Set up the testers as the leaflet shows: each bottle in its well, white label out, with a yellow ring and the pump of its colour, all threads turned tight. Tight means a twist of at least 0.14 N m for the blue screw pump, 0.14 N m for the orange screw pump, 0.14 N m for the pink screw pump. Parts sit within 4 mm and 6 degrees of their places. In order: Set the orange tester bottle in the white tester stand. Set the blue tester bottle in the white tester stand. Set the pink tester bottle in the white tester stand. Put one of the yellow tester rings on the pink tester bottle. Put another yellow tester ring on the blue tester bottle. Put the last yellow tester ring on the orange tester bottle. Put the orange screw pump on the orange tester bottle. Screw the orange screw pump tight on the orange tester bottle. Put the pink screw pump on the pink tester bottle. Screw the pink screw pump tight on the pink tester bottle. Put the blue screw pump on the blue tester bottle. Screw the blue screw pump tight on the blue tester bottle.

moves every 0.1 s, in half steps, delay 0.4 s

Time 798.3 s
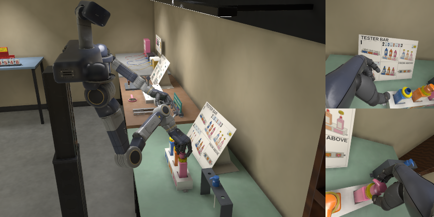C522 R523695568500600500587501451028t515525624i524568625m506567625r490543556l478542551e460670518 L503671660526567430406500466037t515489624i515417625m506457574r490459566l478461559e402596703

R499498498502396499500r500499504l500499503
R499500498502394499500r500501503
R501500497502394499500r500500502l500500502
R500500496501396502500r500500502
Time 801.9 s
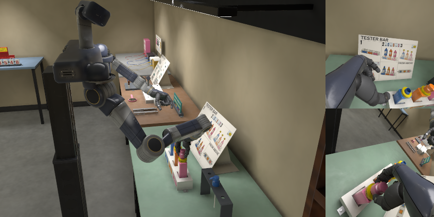C522 R523697568500600500449500586023t513528623i525565625m505565624r490540561l479540555e485649499 L503671660526567430406500466037t515489624i515417625m506457574r490459566l478461559e402596703

R496500500500598500500t504518495i497489497m499490497l500501498
R496500500499598498500t504516496i498491497m500492497r500501498
R496500500497598499500t503515496i498492497m500493497r500501499
R496500502498598501500t503517495i499491497r500502499
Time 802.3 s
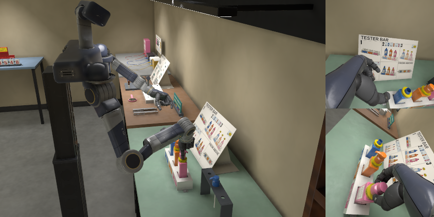C522 R523697568500600500522500598024t514527624i525565626m506566625r490541558l479541553e464662495 L503671660526567430406500466037t515489624i515417625m506457574r490459566l478461559e402596703

R496502502498598501500t503523493i498488497m500490496
R496502497497596499500t504530489i498485495m500486494
R496502497497594499500t504532488i497483495m499485494
R496502497497592499500e590484498
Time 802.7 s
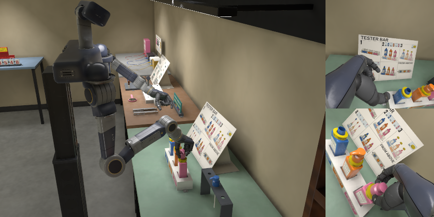C522 R523697568500600500582500557025t515526624i524565625m506565625r490542556l478542551e445672507 L503671660526567430406500466037t515489624i515417625m506457574r490459566l478461559e402596703

R497500499497580499500t504530489i497484494m499486494
R500500500498562501500t504527491i497484495m500487495
R498500501498536501500t504524492i498486495m500489496
Rt504522493i498488496m500490496
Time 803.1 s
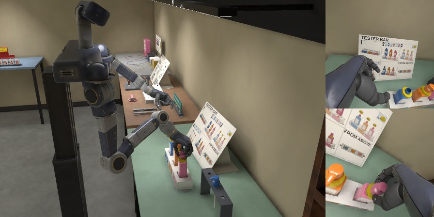C522 R523698568500600501599500488024t515527624i524565626m506565625r490543556l478542551e445674515 L503671660526567430406500466037t515489624i515417625m506457574r490459566l478461559e402596703

R496500497t504520495i499489497m500491497
Rt503519495m500492497
Rt503518495i498490497
Rt502517495
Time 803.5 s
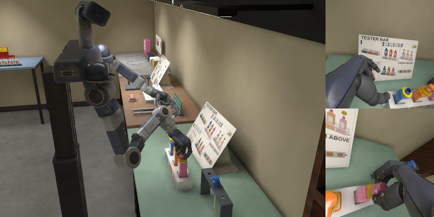C522 R523697568501600500587499451024t514526624i524565625m505565625r490543556l478542551e459671517 L503671660526567430406500466037t515489624i515417625m506457574r490459566l478461559e402596703

Rt502518495
R499502498t503522493i498487496m500490496
Rt503526491i498486495m500489495
hold
Rt503527490i498485495m500488495
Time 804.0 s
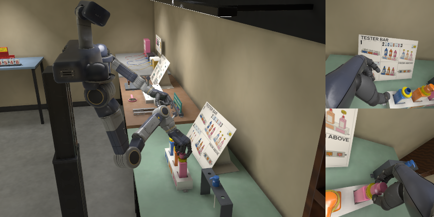C522 R523697568500600499587499452024t515526624i524566626m506565625r490543556l478542551e459670518 L503671660526567430406500466037t515489624i515417625m506457574r490459566l478461559e402596703

Rt504528490
Rt502518495i499490497m500492497
Rt500503500i500498500m500499500
R497492499502494499500t500499500i500501500m500501500
R497470499502482499500t500498500i500503500m500502500
R498454496500464500500t500497500i499504500m500503500
R500460496500436500500t500494500i500506500m500507500r500499501l500499501e475504470
R498476496501412502500t500489500i500512500m500513500r500499502l500498504e451508466
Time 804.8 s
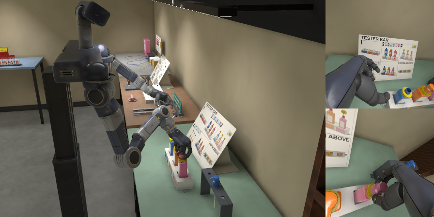C522 R523698568500600499588499452025t515526624i524566625m505565625r490543556l478542551e460670518 L503671660526567430406500466037t515489624i515417625m506457574r490459566l478461559e402596703

R497488495500400500500r500498506l500499503e446508470
R500496496502398499500m501507500r500499504l501499505e467500467
R501500497502398499500r500497504l501499504
R501500497500398500500t501499500r500498503l501499504
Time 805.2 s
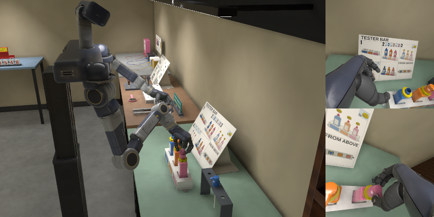C522 R523691569500600500598500479033t514522624i523571626m505569625r490543556l478541551e456671514 L503671660526567430406500466037t515489624i515417625m506457574r490459566l478461559e402596703

R498500496500398500500r500499503l500500502
R498500496501396502500l500500502
R498500496501396502500l500500501
R498498496503398501500r500501501
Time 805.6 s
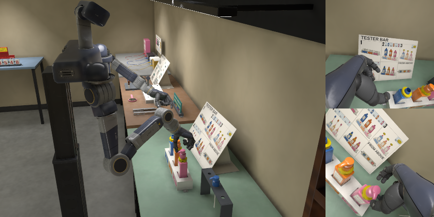C522 R523689568500600499585500552053t514513624i524581626m506580625r490540561l479539557e450671506 L503671660526567430406500466037t515489624i515417625m506457574r490459566l478461559e402596703

R499498498503398501500r500501501
R500498500501398502500e597436514
R498498501501398502500r499500501
R499498498500404500500
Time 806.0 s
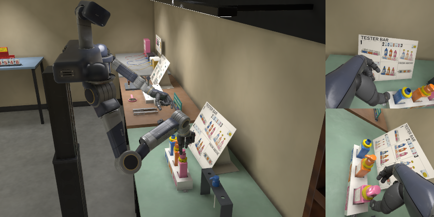C522 R523689568500600498523501597053t515512624i524581626m506580625r491539564l479539559e465661494 L503671660526567430406500466037t515489624i515417625m506457574r490459566l478461559e402596703

R499498498500422500500r500500501
R497498499500448500500
R496498497500476500500
hold
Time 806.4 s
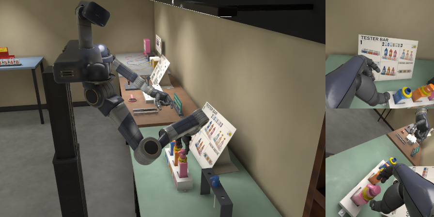C522 R523689568500600499449501586053t515512624i524581626m506580625r490540565l479539560e484648496 L503671660526567430406500466037t515489624i515417625m506457574r490459566l478461559e402596703

hold
R499500498500500500500
hold
hold
